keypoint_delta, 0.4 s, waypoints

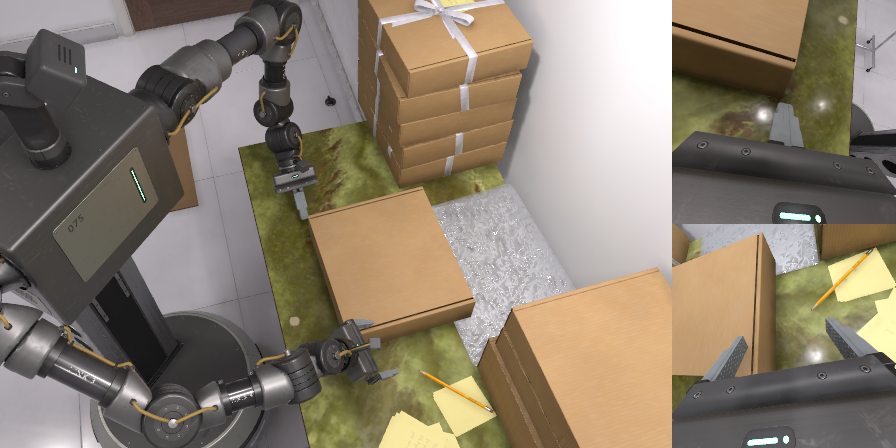R 70 1368 589, 60 69 40, 42 15 -89, 110. L -113 1450 1005, 23 70 -68, -95 0 -32, 0. Camera 1491, -2 83 56, 100 2 0

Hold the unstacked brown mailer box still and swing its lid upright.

R504509501500500500500499500 L498510496496502500504502503
